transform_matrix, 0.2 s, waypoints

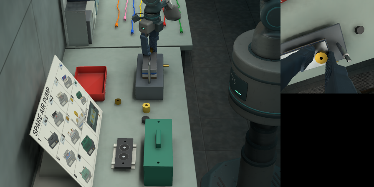R 450 -215 130, 0 0 -100, -82 -57 0, 29. Camera 965 1348 1146, -22 -77 -60, -95 30 -2
matrix: 0.573 -0.820 0.001 0.450 -0.820 -0.573 -0.003 -0.215 0.003 0.001 -1.000 0.130; gripper: 0.029

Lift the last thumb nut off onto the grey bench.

matrix: 0.121 -0.993 -0.001 0.448 -0.993 -0.121 -0.002 -0.210 0.001 0.002 -1.000 0.131
